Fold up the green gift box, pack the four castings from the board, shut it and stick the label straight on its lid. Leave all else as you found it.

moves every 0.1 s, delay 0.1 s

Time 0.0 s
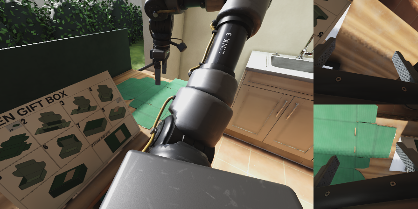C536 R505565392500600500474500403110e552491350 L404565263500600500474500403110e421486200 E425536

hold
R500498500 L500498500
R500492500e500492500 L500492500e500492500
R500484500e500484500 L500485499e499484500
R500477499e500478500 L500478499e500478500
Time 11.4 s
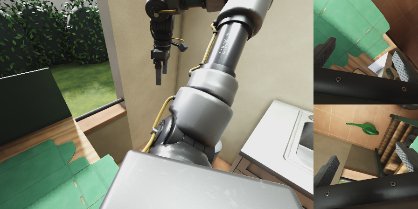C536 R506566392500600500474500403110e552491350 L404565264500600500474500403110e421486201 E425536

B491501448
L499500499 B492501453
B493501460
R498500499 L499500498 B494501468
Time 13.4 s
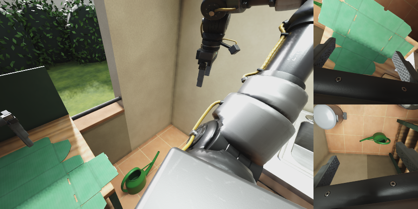C537 R562565380500600500442500418110e591491325 L421565295500600500442500418110e416486230 E445537

E653506
E644505
E624504
E597503
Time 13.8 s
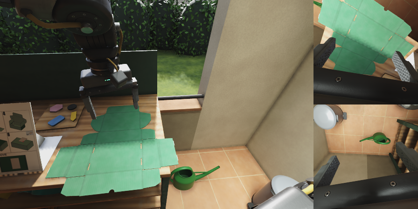C538 R641565311500600500405500470110e630490249 L478565329500600500405500470110e434485281 E483538

E563502
hold
hold
hold
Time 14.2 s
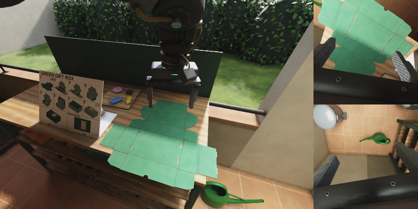C539 R660565260500600500400500504110e629490205 L512564331500600500400500504110e454485300 E502539

hold
hold
hold
L500500500500496500500
L500500500500477500500
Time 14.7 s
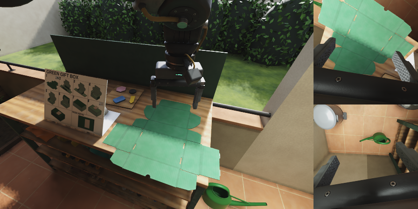C539 R660565257500600500400500505110e629490203 L513564331500600500400500505110e456485301 E503539

L500500500500457500500
L499500500500445500500e498506507
L499500500500443500500
L500500500500443500500e500502502
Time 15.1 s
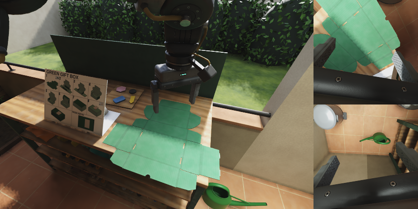C539 R660565257500600500400500505110e629490203 L513565331500600500410500456110e455487303 E503539

L500500500500444500500e500499499
L500499499500444500500e500498498
L499499499500443500500e499499499
L499500500500443500500e500501501
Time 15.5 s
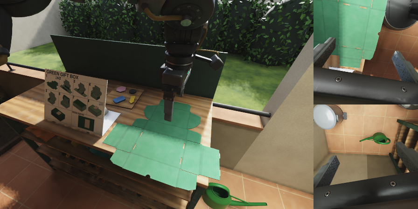C539 R660565257500600500400500505110e629490203 L514565331500600500471500404110e455488303 E503539

L499500501500443500500e500500500
L500500500500443500500e500501501
L498502502501447500490e498501502
L489514514503463498500
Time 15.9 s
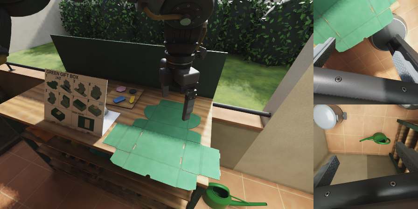C539 R660565257500600500400500505110e629490203 L513564331500600500551500414110e455488303 E503539

L480528528505481496500
L473535536506490495500
L471536539507492494500
L473535537507492495500
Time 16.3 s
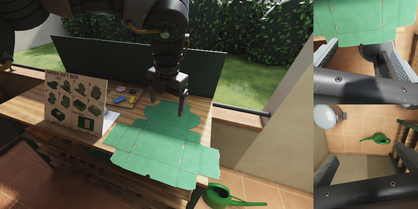C539 R660565257500600500400500505110e629490203 L507574340504600506579501439100e446494311 E503539

L474535536507493495500e472522517
L474535535507493495500
L474534536507492495500
L472536537507492495500
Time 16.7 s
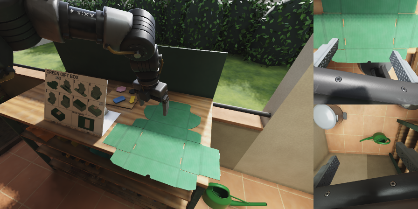C539 R660565257500600500400500505110e629490203 L496589355510598516585500448100e434503319 E503539

L472535537508492495500
L473534537508492495500
L473534536507492495500
L473534536507492495500
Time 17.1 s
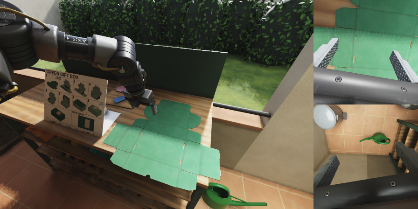C539 R660565257500600500400500505110e629490203 L485603371514595527591498459100e424515324 E503539

L475532534507493495500
L483520523505495497500
L493507509
L500499501
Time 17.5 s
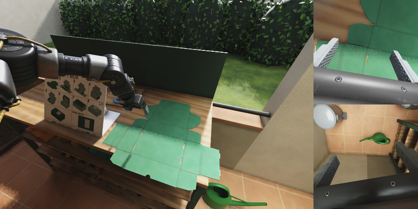C539 R660565257500600500400500505110e629490203 L475616384517592536595495468100e416527327 E503539

hold
hold
hold
hold
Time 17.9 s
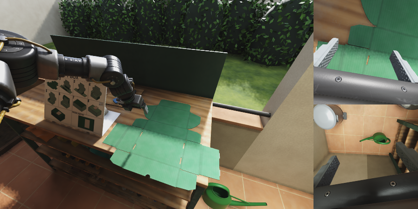C539 R660565257500600500400500505110e629490203 L475616384517591537595496468100e416527328 E503539

L500500501
hold
hold
hold
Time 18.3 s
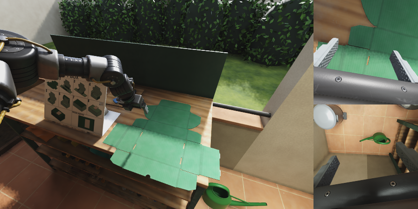C539 R660565257500600500400500505110e629490203 L475616384517591537595496468100e416527327 E503539

hold
hold
R500501500
R500504501501499501500
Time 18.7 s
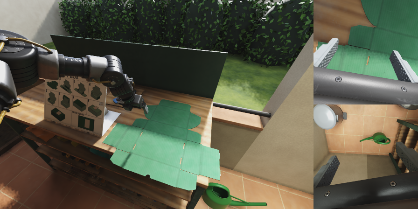C539 R660565257500600500400500505110e629490203 L475616384517591537595496468100e416527327 E503539

R501509502501498502500
R501515503502496503500
R501520505503495504500e515518498
R500524507503494505500e519523498
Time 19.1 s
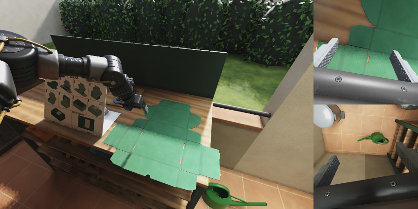C539 R660568258497600502400497502110e632492202 L475616384517591537595496468100e416527327 E503539

R499529510504492505500e521527500
R498534513505491506500e522531501
R494538518505489507500e524536504 Le501497499
R491541522506488507500e525540507
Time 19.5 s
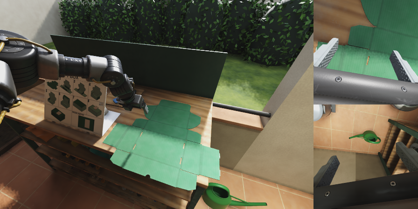C539 R660580262489599506401490491110e640503202 L475616384517591537595496468100e416527328 E503539

R487543526507486507500e525543510
R482544531508484507500e524545514
R476545537508482507500e524549521
R470544542509481507500e522552526
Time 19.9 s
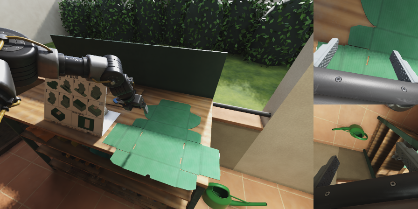C539 R655598273477596512406481470110e650521206 L475616384517591537595496468100e416526327 E503539

R464542547510480507500e518550533
R457539551511478506500e514549540
R451535553511477504500e511547545
R444529556513475504500
